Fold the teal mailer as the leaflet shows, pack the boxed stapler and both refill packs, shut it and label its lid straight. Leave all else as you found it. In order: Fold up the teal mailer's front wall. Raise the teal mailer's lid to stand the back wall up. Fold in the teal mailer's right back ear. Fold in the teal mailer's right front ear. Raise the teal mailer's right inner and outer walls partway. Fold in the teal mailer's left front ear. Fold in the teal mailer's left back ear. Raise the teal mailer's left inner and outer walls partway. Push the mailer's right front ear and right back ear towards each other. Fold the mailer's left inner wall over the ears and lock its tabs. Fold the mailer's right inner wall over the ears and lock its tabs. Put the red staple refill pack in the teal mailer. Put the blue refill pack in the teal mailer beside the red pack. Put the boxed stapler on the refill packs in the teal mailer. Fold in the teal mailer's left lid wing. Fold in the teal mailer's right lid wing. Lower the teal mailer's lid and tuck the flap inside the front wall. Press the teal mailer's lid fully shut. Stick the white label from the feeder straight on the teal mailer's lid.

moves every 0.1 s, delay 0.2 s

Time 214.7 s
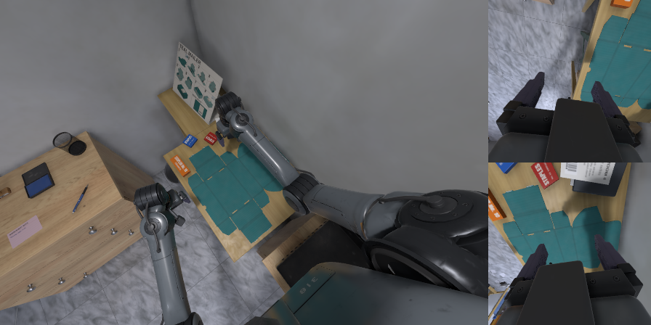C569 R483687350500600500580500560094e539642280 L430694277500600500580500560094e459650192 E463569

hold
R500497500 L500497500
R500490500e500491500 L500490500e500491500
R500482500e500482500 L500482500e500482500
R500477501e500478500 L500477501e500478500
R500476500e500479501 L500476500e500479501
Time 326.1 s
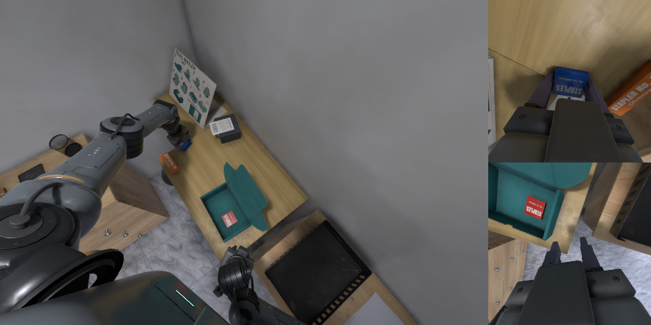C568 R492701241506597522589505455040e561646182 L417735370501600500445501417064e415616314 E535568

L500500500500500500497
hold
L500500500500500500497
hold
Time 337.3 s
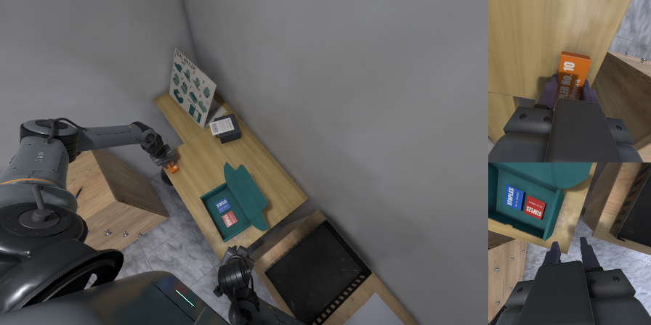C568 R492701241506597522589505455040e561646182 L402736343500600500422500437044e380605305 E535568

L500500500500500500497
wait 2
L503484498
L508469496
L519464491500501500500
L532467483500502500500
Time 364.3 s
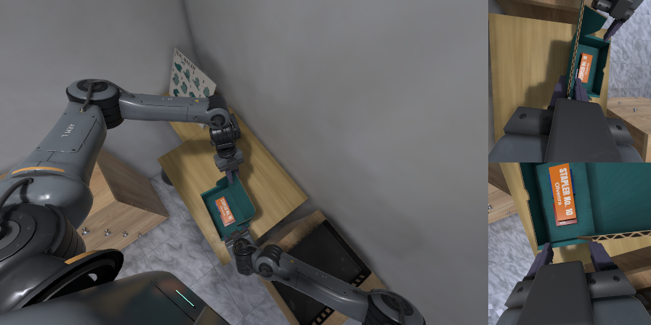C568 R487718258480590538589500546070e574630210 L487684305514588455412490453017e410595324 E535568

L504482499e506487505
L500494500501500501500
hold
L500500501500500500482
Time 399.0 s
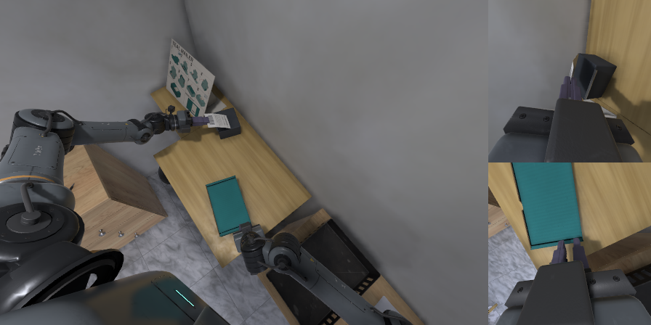C568 R496695263487591540595500532017e577634198 L457685372589534529467594490000e380600308 E535568

L507499447
L507500447
L508501447500500500500
L508500447
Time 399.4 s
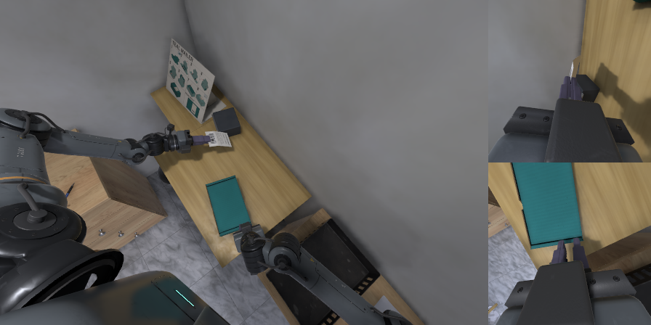C568 R496695263487591540595500532017e577634198 L460685348589534529467594489000e372594304 E535568

L508500448
L509501449
L510501451
L511501454
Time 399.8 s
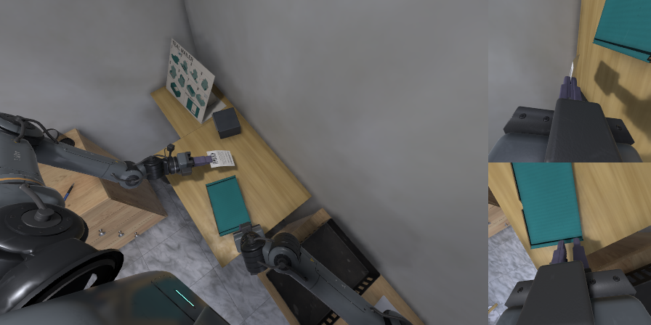C568 R496695263487591540595500532017e577634198 L463685325589534530467594489000e369593301 E535568

L511501455e504514497
L511502454e506516497
L512501454
L512501455
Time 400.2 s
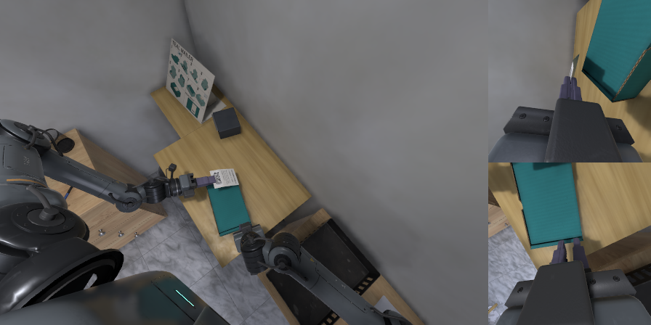C568 R496695263487591540595500532017e577634198 L468686304589534529467594489000e369598299 E535568

L511502455
L510501457
L507501474
hold
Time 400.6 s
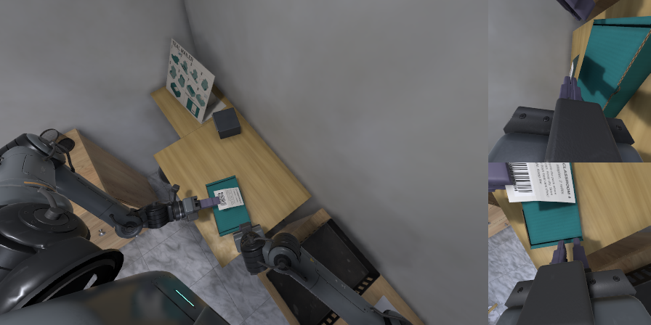C568 R496695263487591540595500532017e577634198 L473687284589534529467594489000e371607295 E535568

hold
L499500501
hold
hold
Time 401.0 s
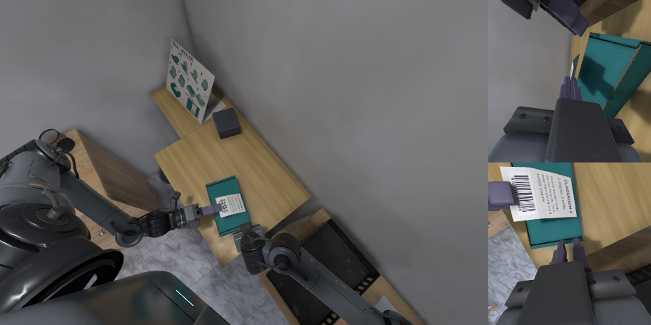C568 R496695263487591540595500532017e577634198 L474687280589534529467594489000e372611293 E535568

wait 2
L498508499
L497516497
L497516497
L497514498
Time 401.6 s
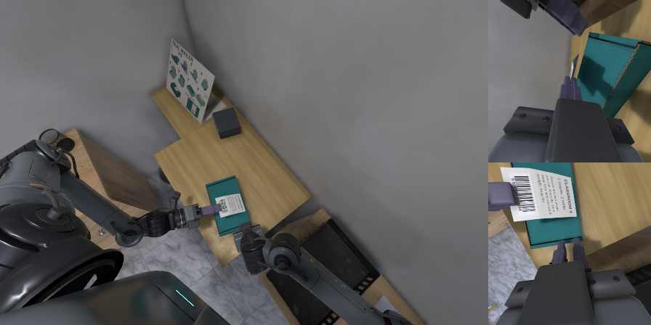C568 R496695263487591540595500532017e577634198 L474688279589534529467594489000e373611293 E535568

L497512499
R498500503 L497511499
R492503520 L497511499
R484507538e480502529 L497511499
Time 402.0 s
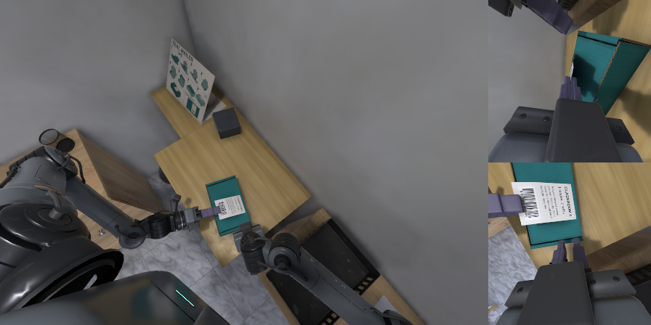C568 R496695263487591540595500532017e577634198 L472695278589534529468594489000e374615291 E535568

R482507544 L496511501
R484508538 L497510500
R490513523 L499506498e504505501
R496516511
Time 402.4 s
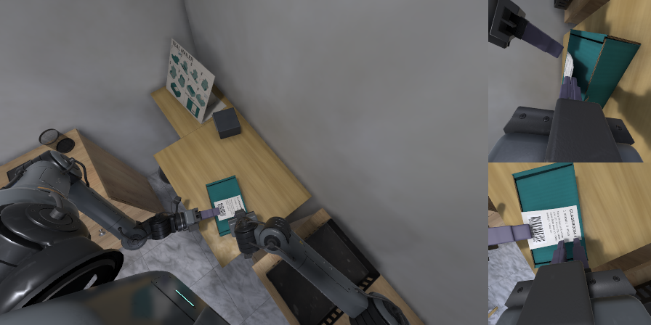C568 R491698277487591540595500531017e569634209 L471700278589534529468594489000e375618289 E535568

R500514503
R500509500 L500500500
R500505499
R500505499
